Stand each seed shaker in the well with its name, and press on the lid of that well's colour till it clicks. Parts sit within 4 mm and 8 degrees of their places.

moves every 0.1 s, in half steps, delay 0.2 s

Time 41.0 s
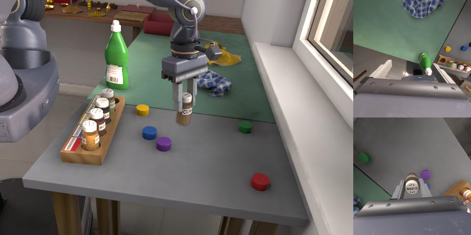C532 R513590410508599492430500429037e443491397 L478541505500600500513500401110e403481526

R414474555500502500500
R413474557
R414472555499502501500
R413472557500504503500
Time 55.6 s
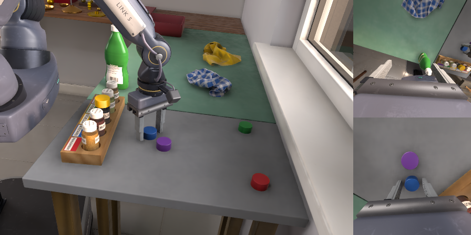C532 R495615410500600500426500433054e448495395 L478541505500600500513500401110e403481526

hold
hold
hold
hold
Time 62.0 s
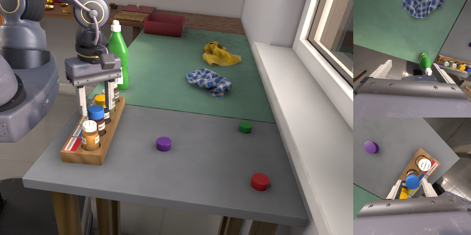C532 R463592400500600500421500439054e410479380 L478541505500600500513500401110e403481526

R565500498
R581534497
R586554497
R585560498
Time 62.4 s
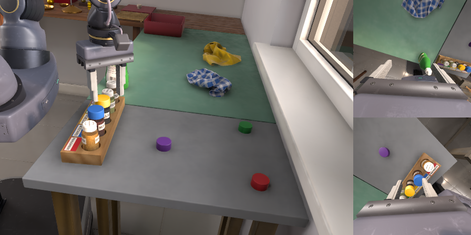C532 R472584400500600500420500439054e412480381 L478541505500600500513500401110e403481526

R585562498
R583562497
R575560497
R554548498
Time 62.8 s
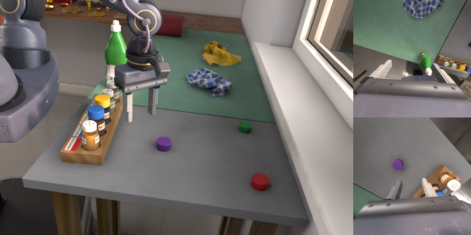C532 R492597400499600500420499439054e434486389 L478541505500600500513500401110e403481526

R533534499
R514516500
hold
hold
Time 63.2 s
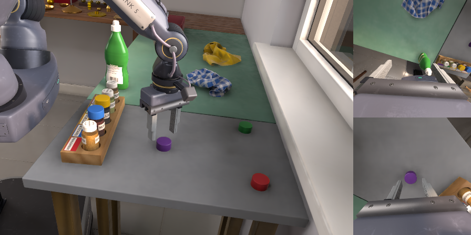C532 R504607399499600500420499439054e447495391 L478541505500600500513500401110e403481526

hold
R499512499
R499526499
R497532500
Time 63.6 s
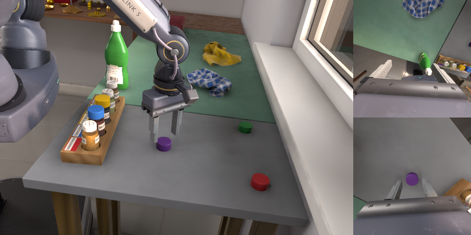C532 R505608399500600500420500439054e448496392 L478541505500600500513500401110e403481526

R497528500
R497518500
hold
hold
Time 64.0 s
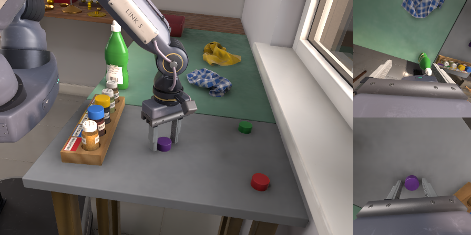C532 R505615399500600500420500439054e451499392 L478541505500600500513500401110e403481526

R497498500500500500473
hold
hold
hold
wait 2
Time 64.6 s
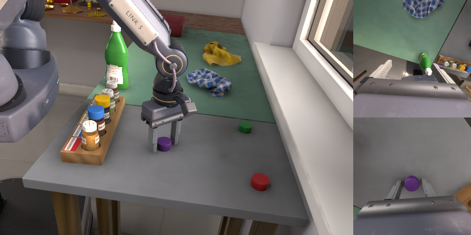C532 R505615399500600500420500439050e452499392 L478541505500600500513500401110e403481526

hold
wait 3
R491490508
R480480520500498500500
R466468536
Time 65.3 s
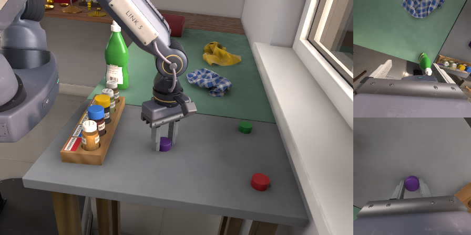C532 R505615399500600500420500439037e452499392 L478541505500600500513500401110e403481526

R451456550500496500500
R444448560
R440448561500496500500
R441448560500496500500
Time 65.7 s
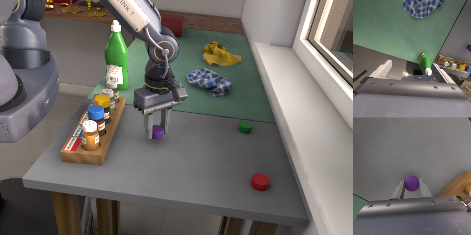C532 R498609406500600500422500438037e445493395 L478541505500600500513500401110e403481526

R441446563500496500500
R440448564
R438450563501496501500
R438454563501496501500
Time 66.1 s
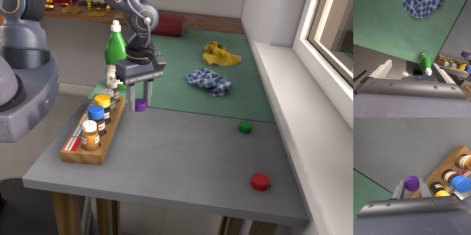C532 R485597420501600500423500436037e433484397 L478541505500600500513500401110e403481526

R438460563500496500500
R441478560500496500500
R450496552
R468514533501498501500
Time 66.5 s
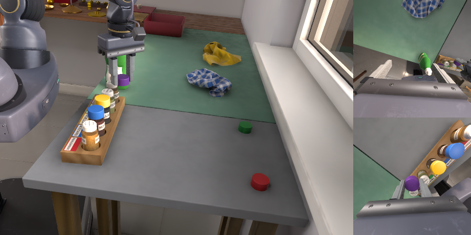C532 R472587434501600500425500434037e422480398 L478541505500600500513500401110e403481526

R484522515e515506510
R493516504
hold
R499500499
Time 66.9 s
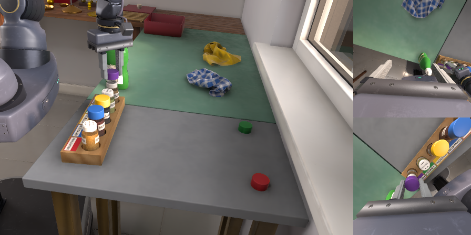C532 R465589442500600500426500432037e422480401 L478541505500600500513500401110e403481526

hold
hold
R499506499
R499512499
R499516499
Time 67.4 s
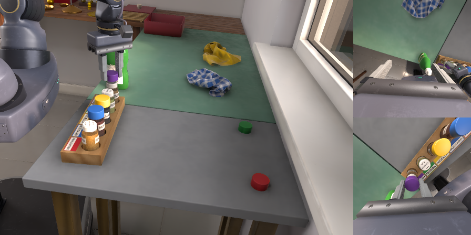C532 R464590442500600500426500433037e422480401 L478541505500600500513500401110e403481526

R500516500
R499516501
R497516500
R499516499
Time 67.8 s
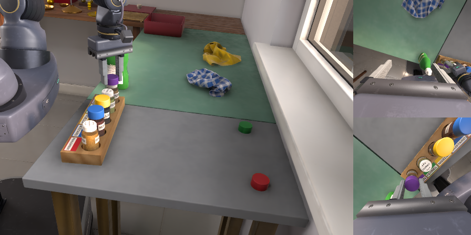C532 R465594442500600500426500432037e424480402 L478541505500600500513500401110e403481526

R499516499
R499522499
R499526499
hold
